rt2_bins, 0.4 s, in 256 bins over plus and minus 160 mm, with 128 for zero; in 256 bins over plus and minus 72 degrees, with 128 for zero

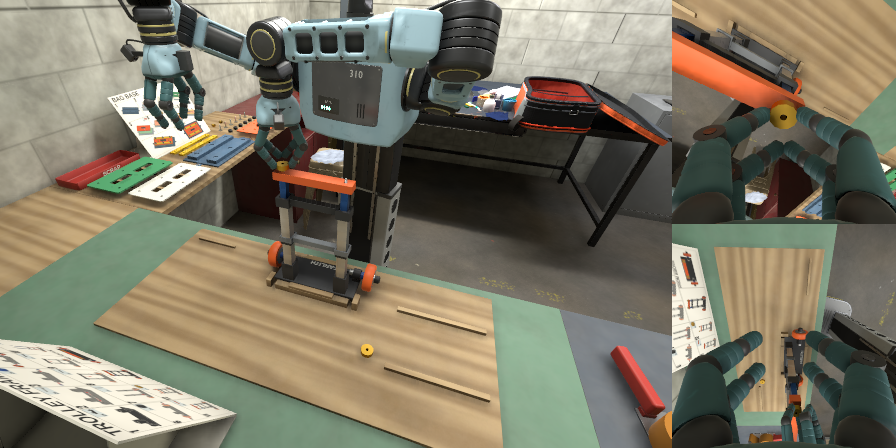R 464 -189 440, -2 0 -100, -97 -22 1, 40, tips 18 -28 131, 19 28 131, -19 28 131, -19 -28 131. L 379 -5 364, -7 -5 -100, 63 -78 0, 22, tips 19 18 130, 19 -20 131, -19 -7 127, -19 7 127. Base. Camera 876 408 652, -71 -39 -58, -50 86 3

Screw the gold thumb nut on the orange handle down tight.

0 128 128 128 128 128 128 163 128 128 128 128 128 128 128 128 128 128 128 128 128 140 128 128 128 40 239 128 128 128 128 128 128 128 128 128 128 128 128 128 128 128
